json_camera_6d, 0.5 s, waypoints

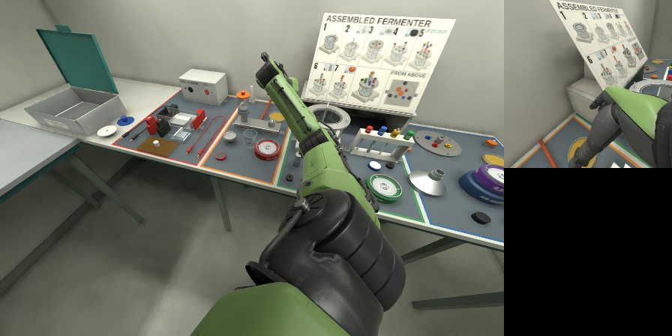R 136 -331 762, -10 -4 99, 99 -12 10, 70, tips 15 -12 123, 15 102 125, 6 44 74, -10 40 67. Base. Camera 517, 0 -66 -75
{"arm": {"position": [0.136, -0.331, 0.762], "rotation": [-0.113, -0.992, -0.047, 0.988, -0.117, 0.098], "gripper": 0.070, "thumb": [0.015, -0.012, 0.123], "index": [0.015, 0.102, 0.125], "middle": [0.006, 0.044, 0.074], "ring": [-0.010, 0.040, 0.067]}, "base": [0.000, 0.000, 0.000]}

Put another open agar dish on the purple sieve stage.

{"arm": {"position": [0.137, -0.273, 0.861], "rotation": [-0.178, -0.982, -0.062, 0.969, -0.186, 0.161], "gripper": 0.070, "thumb": [0.015, -0.012, 0.123], "index": [0.015, 0.105, 0.124], "middle": [0.006, 0.043, 0.074], "ring": [-0.010, 0.040, 0.067]}, "base": [0.000, 0.000, 0.000]}
